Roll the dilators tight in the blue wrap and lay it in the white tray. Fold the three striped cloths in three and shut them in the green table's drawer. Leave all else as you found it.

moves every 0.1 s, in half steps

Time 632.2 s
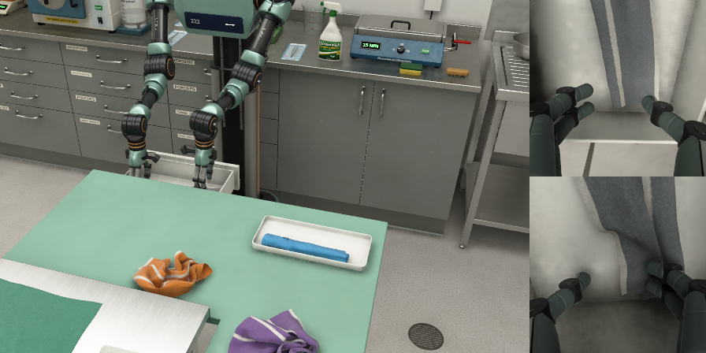C533 R392786662501600493473494404062t500460646i512539646m488539647e402708743 L452771645498600504527497596054t500536646i512465647m488465647e485704716

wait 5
Rt500499500
hold
hold
L501498504t500491500i500508500m500509500
R501496502 L502498508502500499500t500488500i500512500m500512500
R501492504 L504500511504500499500t500488500i500512500m500512500
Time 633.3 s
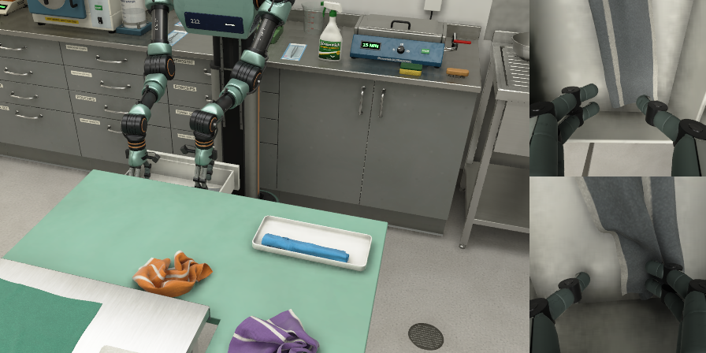C533 R392786662501600493473494404062t500459645i512539646m488539647e402708743 L452771645498600504527496596043t500530646i512470647m488471647e485704716

R501488502502500499500 L504502513504500499500t500487500i500512500m500512500
R501484502t500501500 L506504519506500498500t500487500i500512500m500512500
R501482502503500497500 L507506523508500498500t500489500i500512500m500511500
R504484505 L508508527508500498500t500493497i500505498m500506498
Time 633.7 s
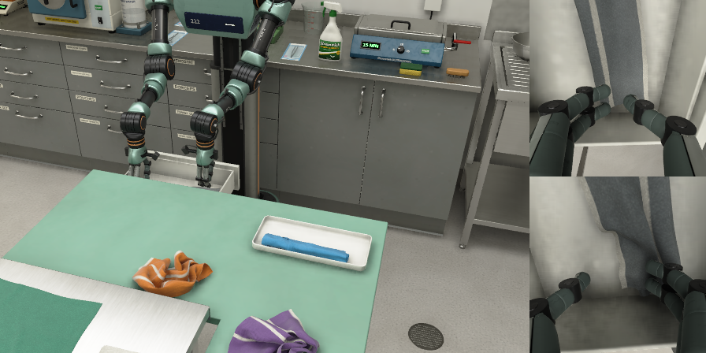C533 R393784663503600495473496404062t500460646i512539646m488539647e402708743 L453772649499600509527492596014t500515646i512484647m488485647e485705717

R503486503504500499500 L508510527508500498500t500497500i500503500m500503500
R506492506506500498500 L509512529510500497500t500495498i500504499m500504499
R509492508508500498500 L509512529510498497500t500488495i500510497m500510497
R512496513508500498500 L509514529510498497500t500500501i500501500m500501500
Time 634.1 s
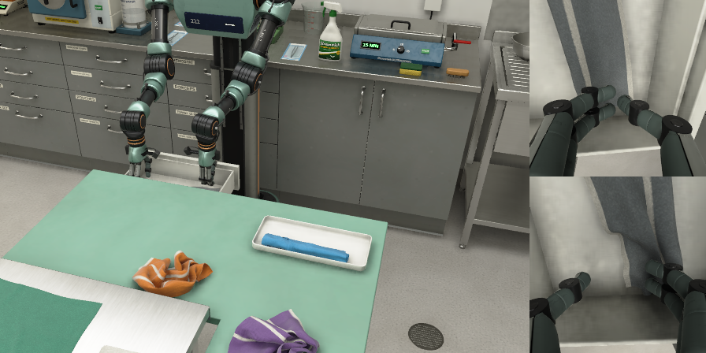C533 R394782664504600499473500404061t500460646i512539646m488539647e402707742 L455775655501599515526485595001t500508643i512490645m488490646e485706719

R516496516508500498500 L508514527510500497500t500495499i500504499m500504499
R516498518508500498500 L508516525510502497500t500507503i500497502m500496502
R516498516508500498500 L507518523508500498500
R511502513 L505518515506500498500
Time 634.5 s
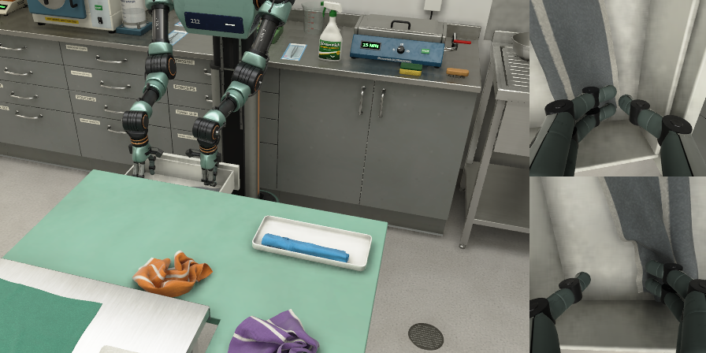C533 R397782667506600504473506404061t500460646i512539646m488539647e404707742 L456779660503598522526478594002t500510644i512490646m488491646e486707719

R507506508504500501500 L504520511504500499500
R506510506 L502516508502500499500
R506510505 L502516506502500499500
R504508505 L501510504
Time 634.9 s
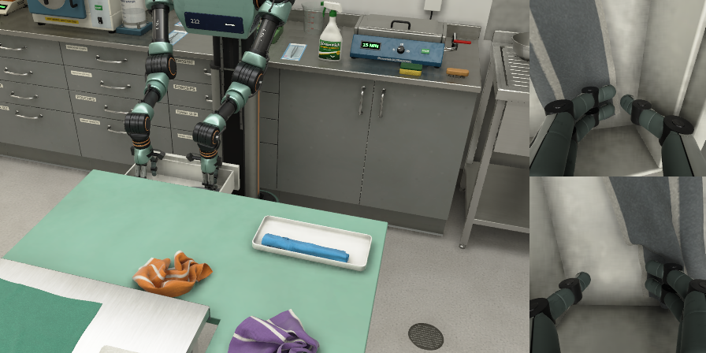C533 R398784668505600506473508404061t500460646i512539646m488539647e404707741 L457783661504597524526476593005t500512645i512490646m488489647e486706718

R501506504 L502508506
L502504506t500501501
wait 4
R501498502 L502500506
hold
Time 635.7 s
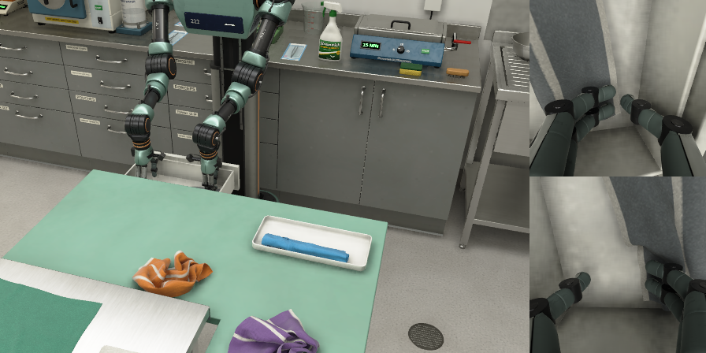C533 R398785668505600507473508404061t500460646i512539646m488539647e404706741 L457783661504597525526475593005t500512646i512490646m488489647e486705717

hold
R501498502
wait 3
R501498504 L501502504
R501500504 L502504499499500503500t500502500
L501504497497500503500
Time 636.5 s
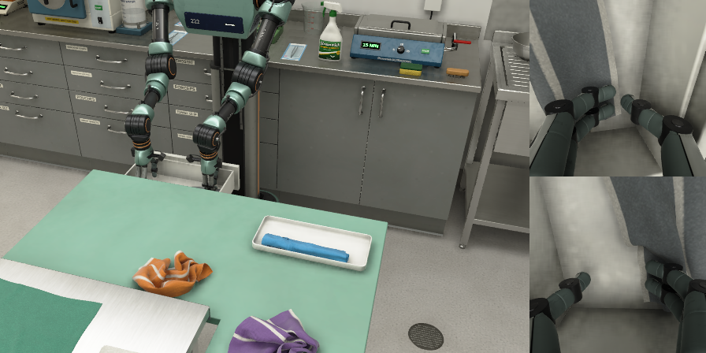C533 R398785668505600506473508404061t500460646i512539646m488539647e404707741 L457784660503597525526476593006t500513646i512490646m488489647e486705716

R501498502502500499500 L501504496
R501498502 L501504497496500501500
hold
L501498502t500499500
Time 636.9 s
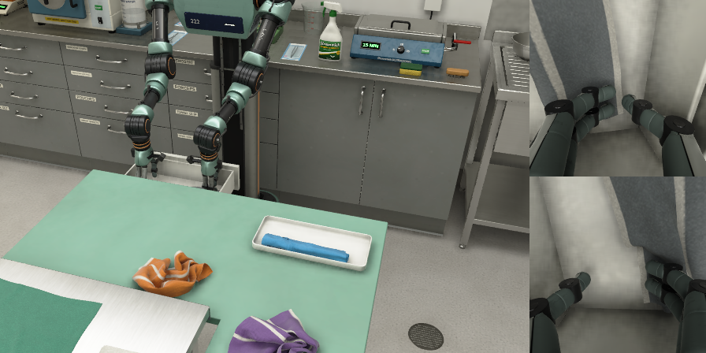C533 R398786668506600507473509404061t500460646i512539646m488539647e404706740 L457785659503597523526477594007t500513646i512490646m488489647e487705716

R501498504
hold
hold
hold
R500500500t500491500i500509500m500508500 L500498500498500501500t500509499i500491500m500491500
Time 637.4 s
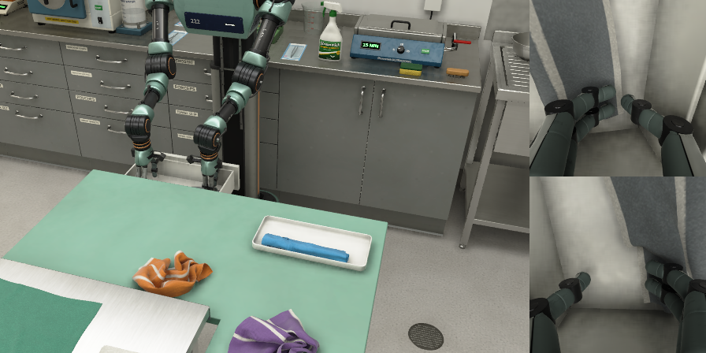C533 R398786668506600507473509404062t500460646i512539646m488539647e404706740 L457785660502597523526477594006t500512646i512489646m488489647e486705716

R499498498t500483500i500517500m500519500 L499498496t500520499i500483500m500483500
R497498497498500501500t500479500i500524500m500527499 L498498494496500501500t500525499i500477500m500477500
R497500497i500522499m500526498 L498500494t500534498i500473500m500474500
R499500498i500517498m500519497 L499500496496500501500t500542495i500471500m500471500
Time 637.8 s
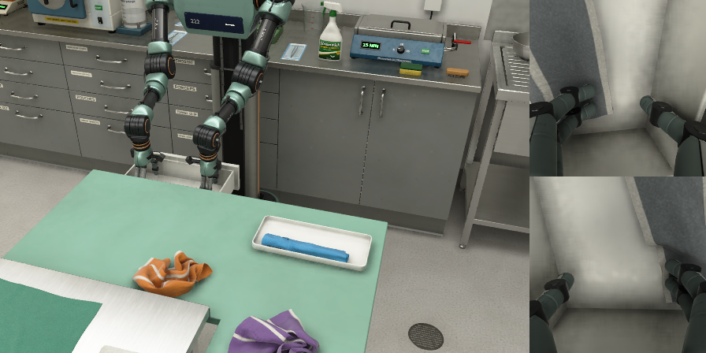C533 R398786667505600506473507404103t500441646i512560647m488563646e404706740 L456785657502598521526479594049t500534645i512468647m488469647e486704715

R499498498i500510498 L499500498t500546493i500471500m500466499
R499498498m500498500 L501502502496500501500t500539491i500477499m500467497
R499498496i500501500m500491502 L501504502t500530492i500482498m500471496
R499498496497500499500i500495501m500490502 L501506504500500500500t500525492i500488498m500480496
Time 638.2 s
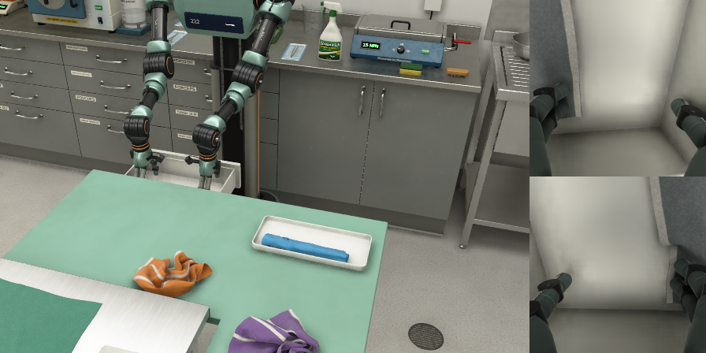C533 R398786666505600506473508404113t500438646i512570645m488568645e403704738 L455784655501599517526483595115t500569641i512439646m488436645e486704715

R499498496i500493502m500492502 L501502502t500518494m500488497
R499498496i500493501m500494501 L501500502500500500500t500512496m500496499
R499498498500498500500i500495501 L500500500t500507498i500499500m500501501
R499500498m500497500 L500502500500500500500t500502500i500502501m500505502
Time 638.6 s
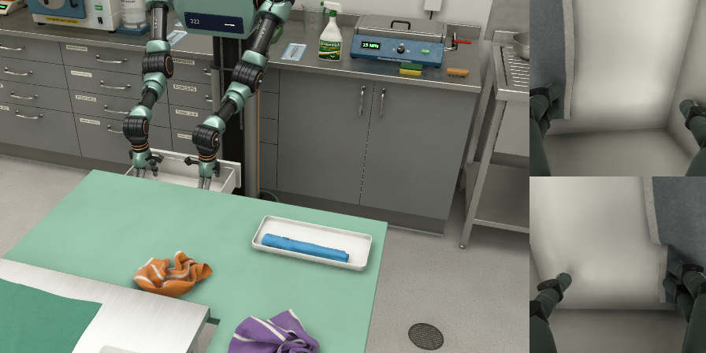C533 R397786664506600505474506404106t500438646i512562646m488560647e402704737 L455784653501599516526485595126t500578639i512432645m488426643e486704714

R499498498500500500500 L501502497498500501500t500498501i500505501m500507502
R499498496 L501500496t500494503i500506501m500509502
R498498494500500500500i500499500m500500501 L500500492498500501500t500488505i500506501m500510503
R498500494m500501500 L498500492498500501500t500487505i500505501m500510503
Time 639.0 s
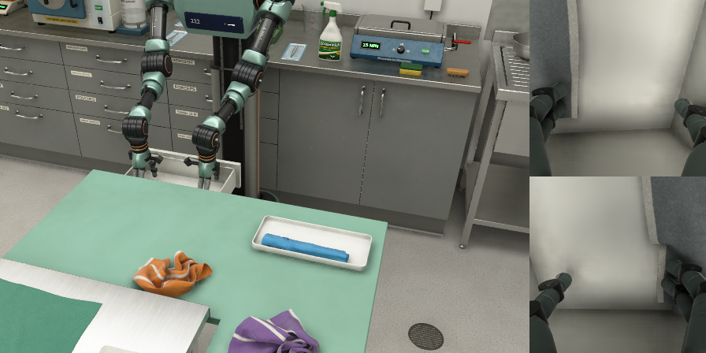C533 R397786663505600505474506404104t500438646i512561647m488558647e401702736 L454785651500599514526487596118t500571643i512438646m488434646e486703713

R499498496498500501500m500502500 L498500494498500501500t500489503i500504501m500509502
R499498496m500502500 L498500494498500501500i500501500
R499498496m500502500 L498500494i500499500m500506501
R499498496m500502500 L498500494498500501500
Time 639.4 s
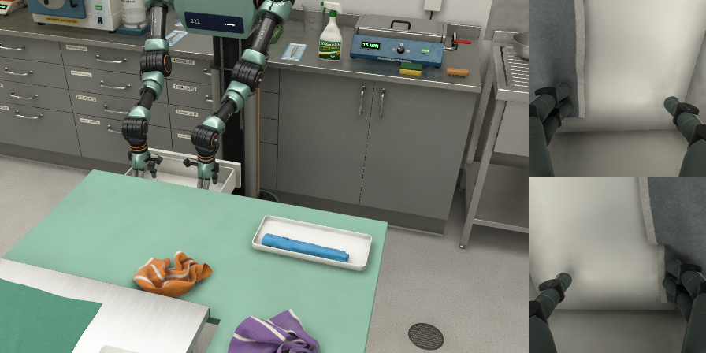C533 R397786662505600504474505404105t500438646i512561647m488560647e401701734 L454785650500599512526489596105t500562645i512440647m488440647e486702712

R499498496 L498500492
R499500496498500501500 L498498494498500501500m500500501
R499498496 L498498494498500501500
R499498496 L498500494498500501500m500498500
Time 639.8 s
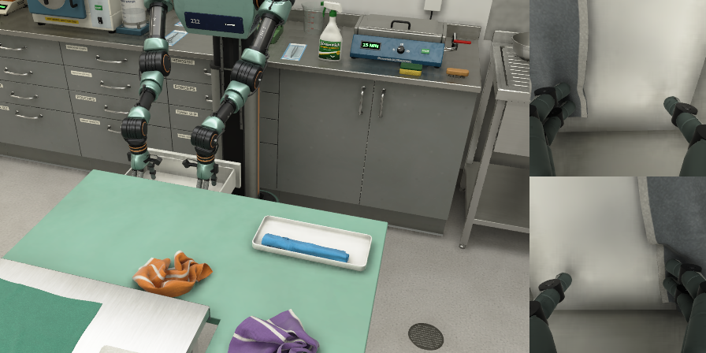C533 R396786660505600503474504404105t500438646i512561647m488561647e401700733 L453785647499600510527491596104t500562645i512439647m488442648e486701711

R499498496 L498500492496500501500m500497500
R499498496498500501500 L500498492m500497499
R499498496 L500498494498500501500m500497499
R499500498 L498498494498500501500m500497499
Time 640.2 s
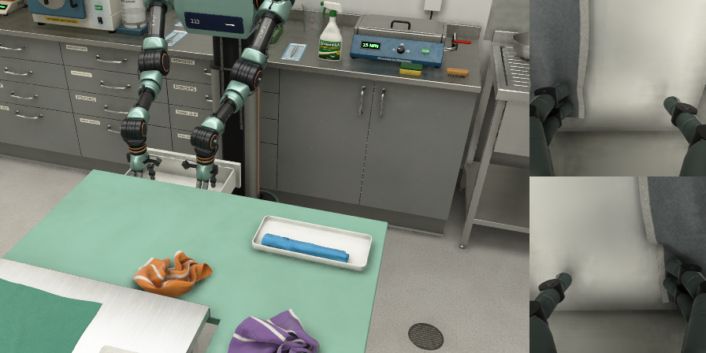C533 R396786659505600502474503404105t500438646i512561647m488561647e400699732 L453785645499600508527493596106t500562645i512439647m488440647e485700709

R499498496498500501500 L498498492496500501500
R499498496 L498498492
R499498498 L498500494496500501500
R499498498498500501500m500500499 L498500494m500501500
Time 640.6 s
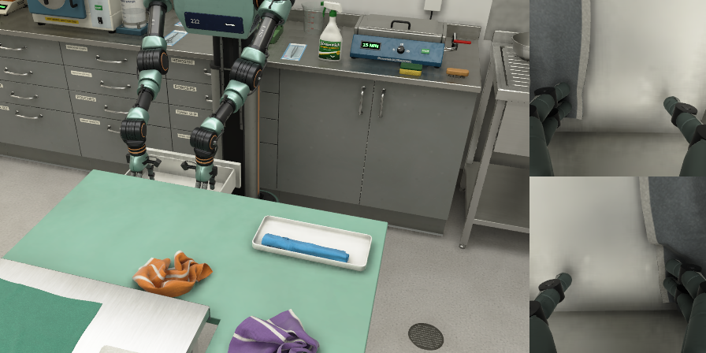C533 R395786657504600501473502404105t500438646i512561647m488561647e399697730 L452786643498600505527496596106t500562645i512439647m488439647e485698708

R499498498 L498500494496500501500
R499498498 L498500492496500501500
R499498496498500501500 L498502494
R497498497m500500501 L500500494496500501500
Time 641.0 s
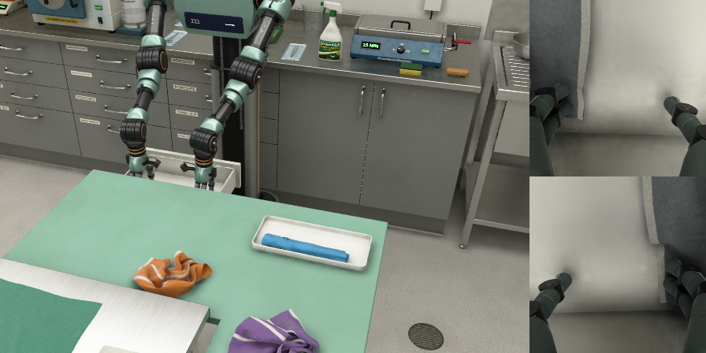C533 R395787656504600500473501404105t500438646i512561647m488561646e399696729 L451786641497600503527498596106t500562645i512439647m488440647e485696706

R497498497 L500500494m500499500
R499498498 L499500496498502501500
R499498498498500501500 L498498494498500501500
R500498500 L499498496498500501500
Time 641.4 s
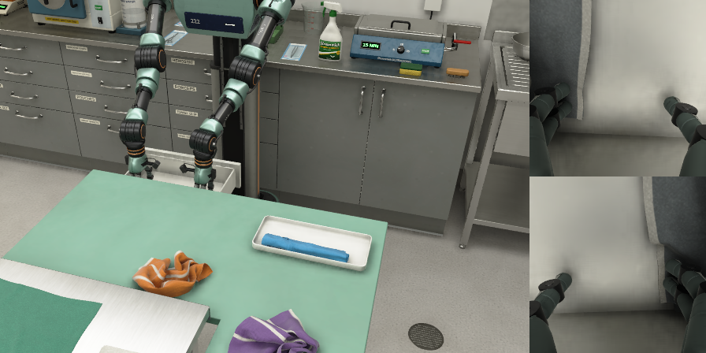C533 R395787654503600499473500404105t500438646i512561647m488561647e398693727 L451786639497600501527500596106t500562645i512439647m488439647e485695704

R501498502
hold
hold
Rm500501500
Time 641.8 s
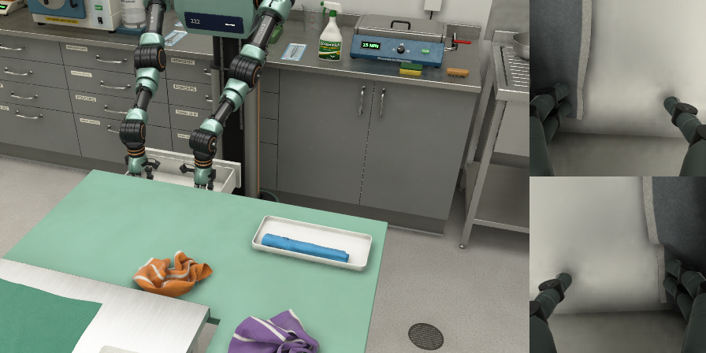C533 R395787654503600499473500404105t500438646i512561647m488561647e398693726 L451786639497600501527500596106t500562645i512439647m488439647e484694704

R500498508m500501499 L504496505
R501498510 L505498509
R502496512 L506498513
R502496514 L505496515
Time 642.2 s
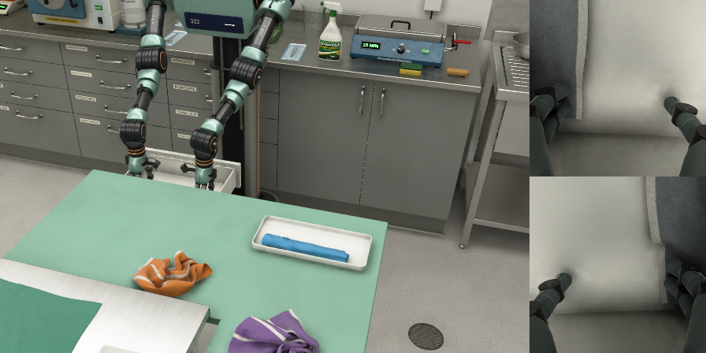C533 R395787655503600499473500404106t500438646i512561646m488562646e399695729 L451786640496600501527500596107t500562645i512439647m488438646e485697706

R504496513m500499500 L504496513
R504496513 L504498513
L503498510
Rm500500501
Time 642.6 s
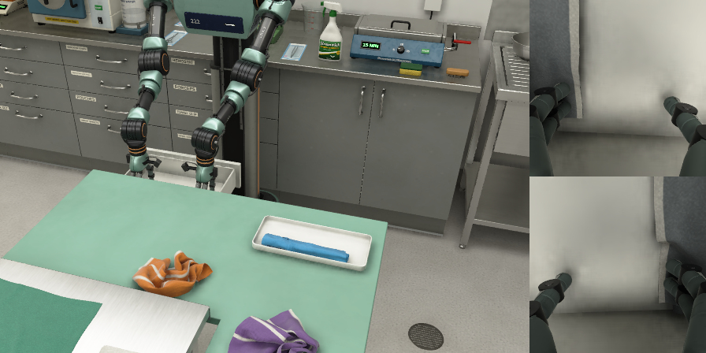C533 R395787657503600499473500404106t500438646i512561646m488561646e400698732 L452786642496600501527500596107t500562645i512439647m488438646e486700710

hold
Lm500501501
hold
R501496504t500508500i500491500m500492500 L501494504t500491500i500508500m500509500
R501492504t500512500i500488500m500489500 L501492504t500488501i500511500m500511500
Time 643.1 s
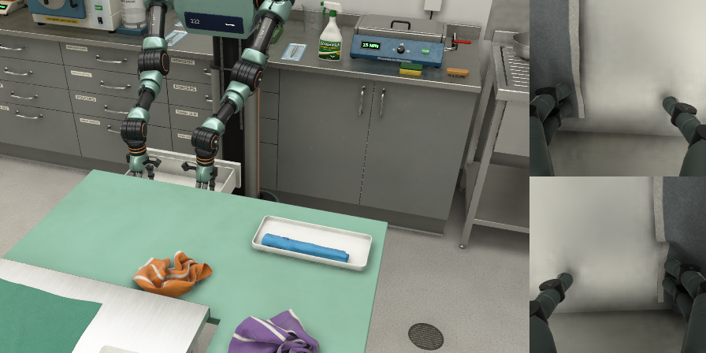C533 R395786657503600499473500404103t500439646i512560647m488560647e400698732 L452786642497600501527500596104t500561645i512440647m488440647e486700710

R501488504i500488500m500489500 L501488504i500511500m500511500
R501480502t500507500i500488500m500489500 L499482504500498500500t500493500i500511500m500512500
R499478504502500499500t500504500i500488500m500489500 L500478506502498499500i500512500m500512500
R500476508504500499500t500504500i500488500m500489500 L500476506504500499500t500496500i500512500m500511500
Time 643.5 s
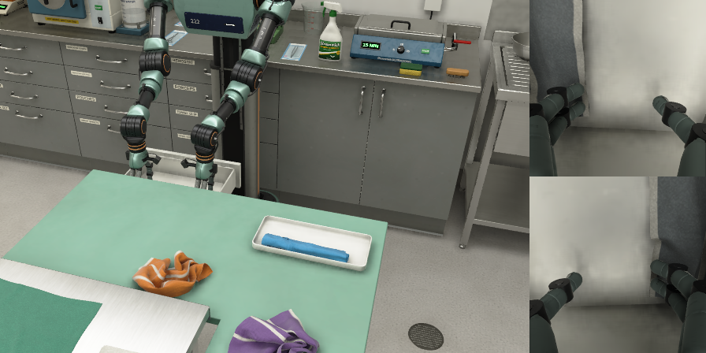C533 R395783657504600499473500404077t500450646i512544646m488546647e401700733 L452783643497600501526500597078t500549646i512455647m488455647e486702712

R502478512506500498500t500506500i500488500m500488500 L502476508504500499500t500494500i500512500m500512500
R505478515506500498500t500508500i500488500m500488500 L504478511506500498500t500492500i500512500m500512500
R506480519506500498500t500509500i500495500m500488500 L505482517506500498500t500492500i500510500m500511500
R507484523506500498500t500509500i500495500m500495500 L506484519506500498500t500491500i500505500m500505500
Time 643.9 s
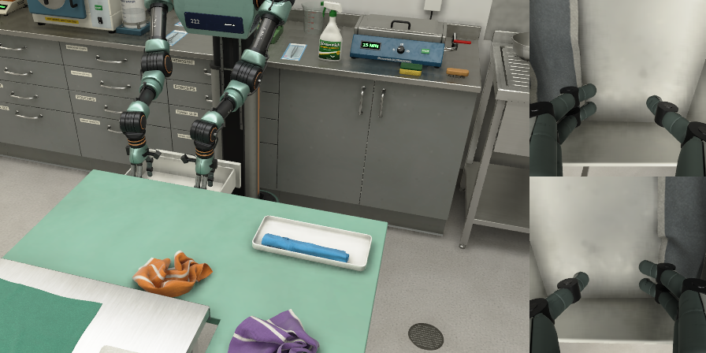C533 R396779660505600503473505404056t500458646i512532647m488532647e402702735 L452779644498600505526496596057t500542646i512468647m488468647e485702713

R505488522t500512500i500496500m500496500 L506488519t500488500i500504500m500504500
R503490516504500499500t500502499i500497499m500497499 L504490513504500499500t500498499i500503499m500503499
R503494510t500510498i500490498m500489498 Lt500490498i500510498m500510498
Rt500502500i500499500m500499500 Lt500498500i500501500m500501500
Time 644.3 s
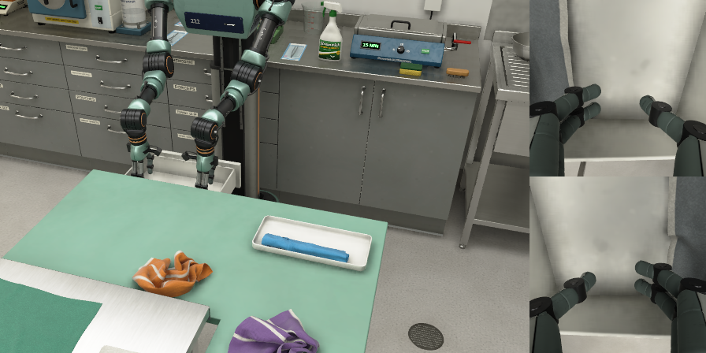C533 R397777663506600506473507404043t500466645i512527646m488527646e403703737 L453778647499600508526493596044t500534645i512473646m488473646e485704714

Rt500511498i500494499m500494499 Lt500489498i500506499m500506499
Rt500501501i500503501m500504501 Lt500499501i500496501m500496501
Ri500503501
R501494504t500498501i500501501m500501501 L501492504t500501501i500500501m500500501
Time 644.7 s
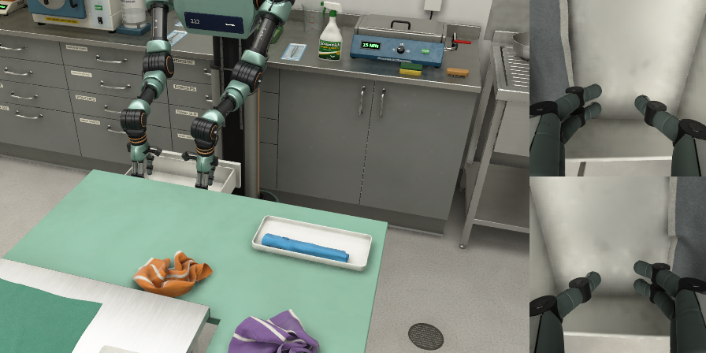C533 R397778663506600506473508404036t500472645i512526646m488526646e403703737 L453778647499600508526493596037t500528645i512474646m488474646e485703714

R501486504t500504499i500497499m500496499 L501486504t500496499i500505499m500505499
R501472504503500501500t500502500i500498500m500498500 L501472504502500499500t500498500i500502500m500502500
R499458504504500501500t500505499i500497499m500497499 L504458505504500499500t500492499i500505499m500505499
R499442503506500498500t500499501i500501501m500501501 L503442503506500498500t500500501i500498501m500499501
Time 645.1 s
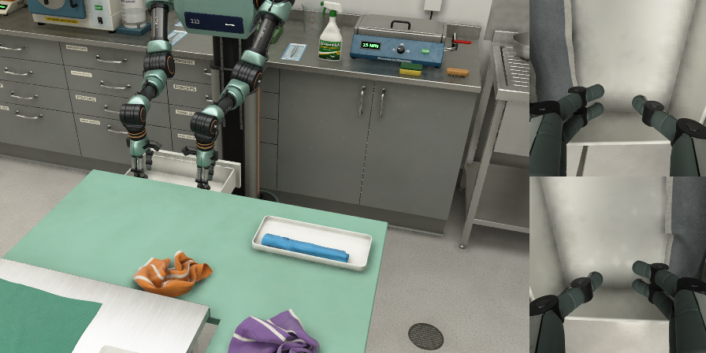C533 R397772663506600508473509404032t500474645i512524646m488524646e404704737 L453772647499600509526492596032t500525645i512477646m488476646e485704715

R499430503506500498500t500500501 L503430503508500498500
R497422503506500498500 L502422499506502498500
R492422502 L504422499506502498500
R488424502504500501500 L509422495m500499500
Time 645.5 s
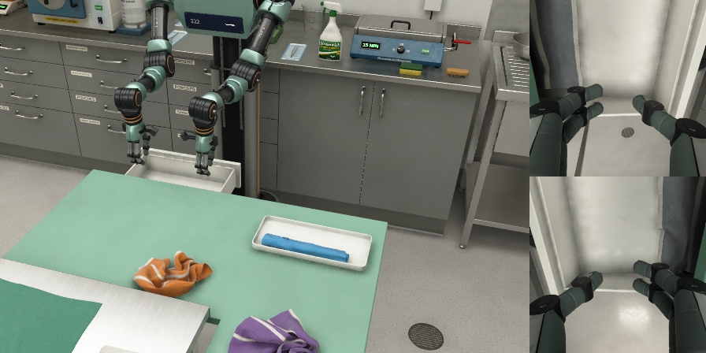C533 R395755663507599511474513404034t500474646i512525647m488525647e404702736 L454755647500599514527487595033t500526646i512475647m488476647e484702714

R482426502 L512424492
R477432501 L516432491
R475438500 L515440489
R479456500 L512456492
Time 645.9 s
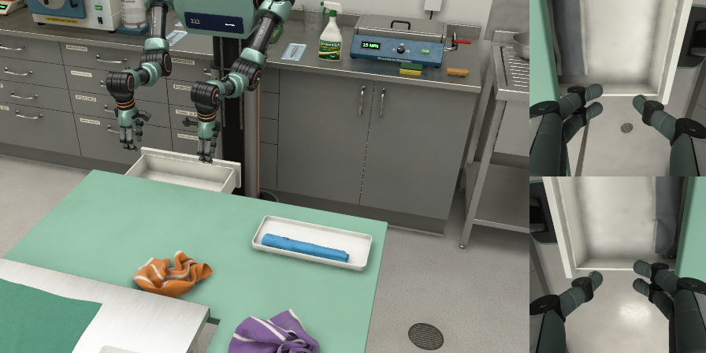C533 R391743663506599513473514405034t500474646i512525647m488525647e401700733 L457743645500599514527486595034t500526646i512475647m488475647e484700710

R487476500 L506476494
R494490500 L503488497
hold
hold
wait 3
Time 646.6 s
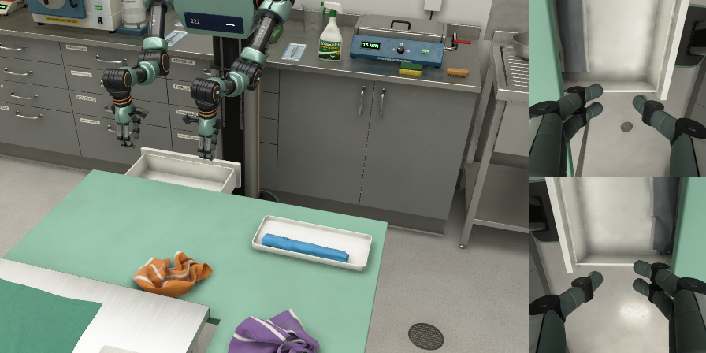C533 R389740663506599513474514405034t500474646i512525647m488525647e400699732 L457740644501599514527486595034t500526646i512475647m488475647e484699709

B504502500
B511506500
B520511500
R503500495500500500500 B528516500
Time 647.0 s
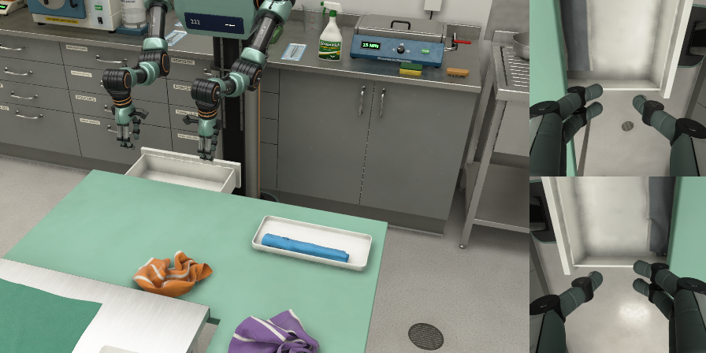C533 R390740660507599512474514405034t500474646i512525647m488525647e401699727 L458739642501599514527487595034t500526646i512475647m488475647e486699704

B536520500
B543524500
B548526500
B552529500
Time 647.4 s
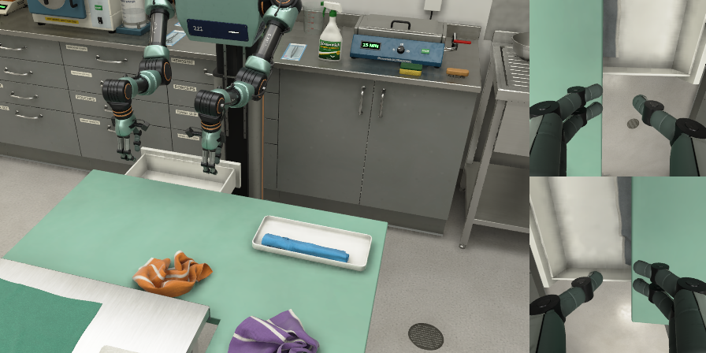C533 R395740639507599513474514405034t500474646i512525647m488525647e405699708 L463740620501599514527486595034t500526646i512475647m488475647e490699685

B558532500
B560534500
B560533500
B562534500
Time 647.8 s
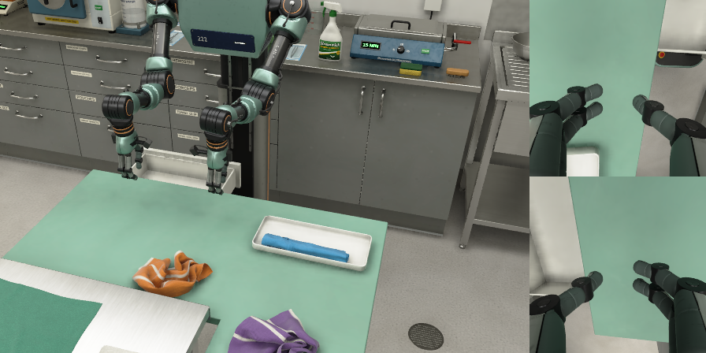C533 R402740611507599513474514405034t500474646i512525647m488525647e412699681 L470740592501599514527486595034t500526646i512475647m488475647e497699657

B562534500
B560533500
B556531500
B551528500
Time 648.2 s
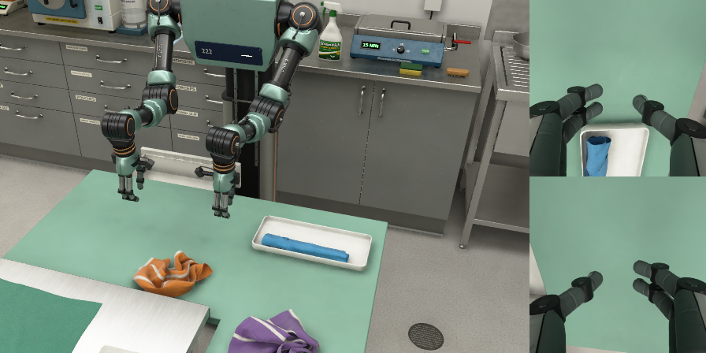C533 R409740582506599513474514405034t500474646i512525647m488525647e419699653 L477740564501599514527486595034t500526646i512475647m488475647e504699629

B547526500
B541523500
B534519500
B527515500
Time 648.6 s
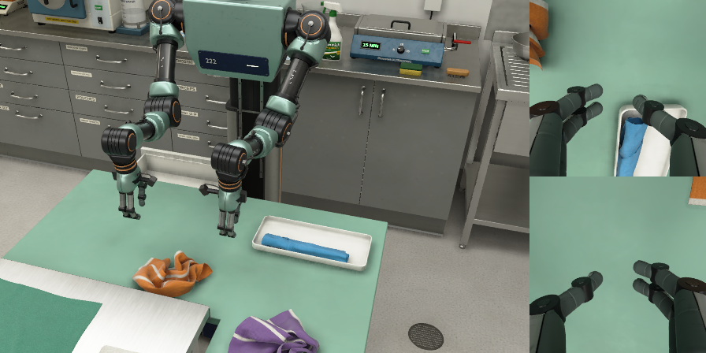C533 R413740565506599513474514405034t500474646i512525647m488525647e424699633 L481740546501599514527486595034t500526646i512475647m488475647e508699609

B519510500
B511506500
hold
hold
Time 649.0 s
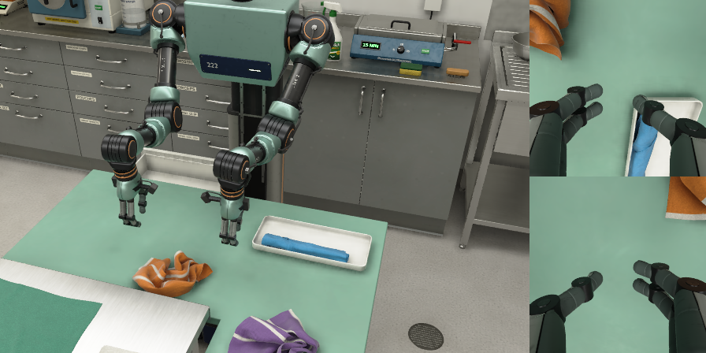C533 R415740556506599513474514405034t500474646i512525647m488525647e426699627 L483740538500599514527486595034t500526646i512475647m488475647e510699603

hold
hold
hold
hold
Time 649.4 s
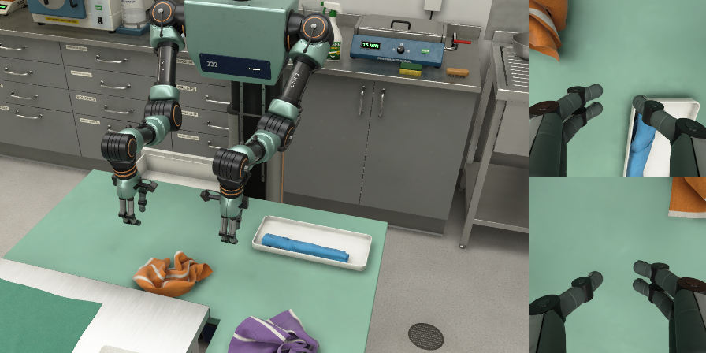C533 R415740558507599512474514405034t500474646i512525647m488525647e425699627 L483740539501599514527486595034t500526646i512475647m488475647e510699603

hold
hold
hold
hold
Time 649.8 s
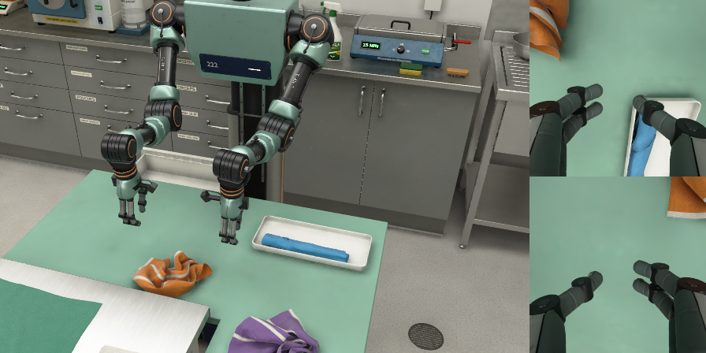C533 R415740557507599512474514405034t500474646i512525647m488525647e425699627 L483740538501599514527486595034t500526646i512475647m488475647e510699603

R502498499t500504500i500496500m500495500
R505498494497500499500t500513500i500488500m500487500
R509498489497500497500t500513500i500487500m500487500
R514500485494500495500t500503499i500498499m500497499
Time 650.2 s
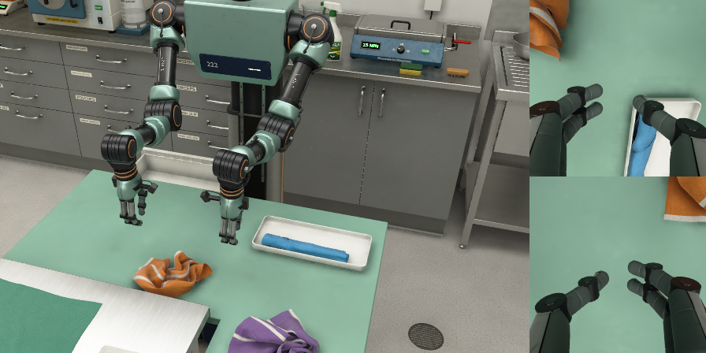C533 R415740556507599512474513404020t500481646i512519647m488518647e425698626 L483740538501599514527486595034t500526646i512475647m488475647e510699603

R518502478494502494500t500508497i500493498m500492497
R521506473491502492500t500503500i500496500m500497500
R522508470491502490500t500508498i500494499m500494499
R526510469489500491500t500513494i500490496m500490496
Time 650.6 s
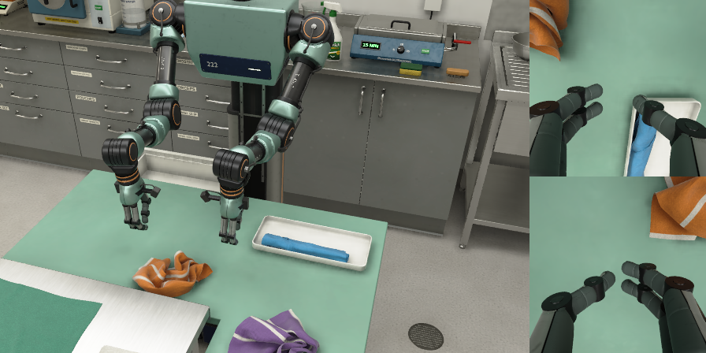C533 R420742550513599506473509404005t500489645i512512646m488511646e425696624 L483740538501599514527486595034t500526646i512475647m488475647e510699603

R525512467488500489500t500499500i500499500m500500501
R525516471490502488500t500495502m500503501
R525518471491502490500
R526518469492500494500
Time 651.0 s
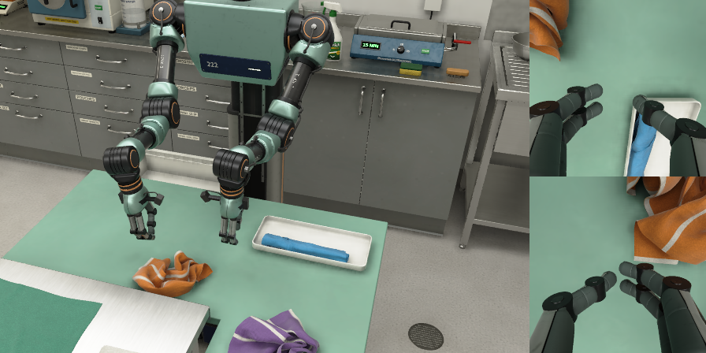C533 R425745543520598500473505404002t500490644i512510646m488509646e425694622 L483740538501599514527486595034t500526646i512475647m488475647e510699603

R526522469492500494500t500499501
R525526471492500494500
R519528481494500495500
R512526490495500497500
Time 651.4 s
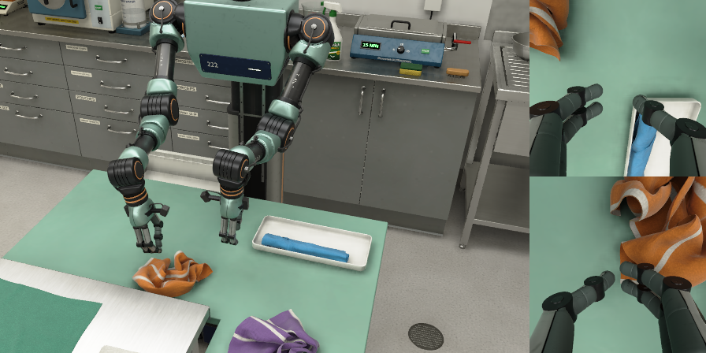C533 R430751536524597495473501404005t500488645i512511646m488511646e425689618 L483740538501599514527486595034t500526646i512475647m488475647e510699603

R506526498
R501522502
R499514503
R499508503
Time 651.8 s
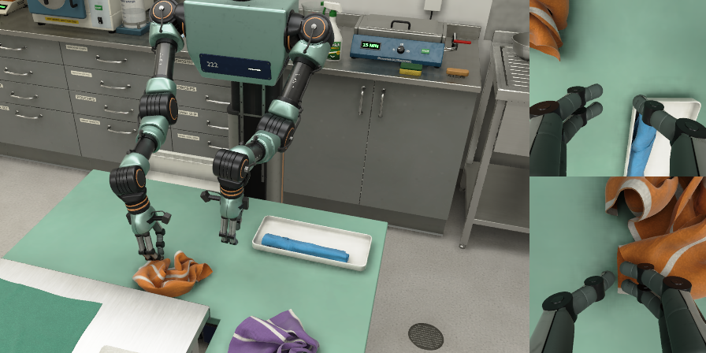C533 R431756535525597493473500404005t500488645i512511646m488511646e424689618 L483740538501599514527486595034t500526646i512475647m488475647e510699603

hold
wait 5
R501498504
hold
hold
